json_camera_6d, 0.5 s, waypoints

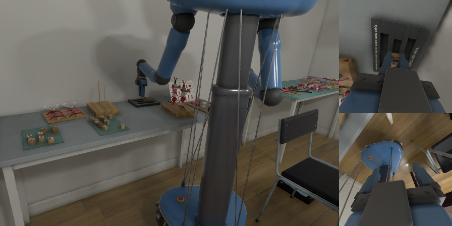R 456 -33 1411, -6 94 34, 99 3 10, 94. L -209 -137 1653, -5 94 33, -52 -31 79, 23. Base. Camera 512, 6 -94 -34
{"right": {"position": [0.456, -0.033, 1.411], "rotation": [-0.083, -0.343, 0.936, 0.995, 0.027, 0.098], "gripper": 0.094}, "left": {"position": [-0.209, -0.137, 1.653], "rotation": [-0.851, 0.131, -0.509, -0.523, -0.311, 0.793], "gripper": 0.023}, "base": [0.000, 0.000, 0.000]}

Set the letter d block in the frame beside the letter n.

{"right": {"position": [0.456, -0.033, 1.411], "rotation": [-0.083, -0.341, 0.936, 0.995, 0.026, 0.098], "gripper": 0.094}, "left": {"position": [-0.211, -0.129, 1.658], "rotation": [-0.850, 0.133, -0.510, -0.524, -0.316, 0.791], "gripper": 0.017}, "base": [0.000, 0.000, 0.000]}
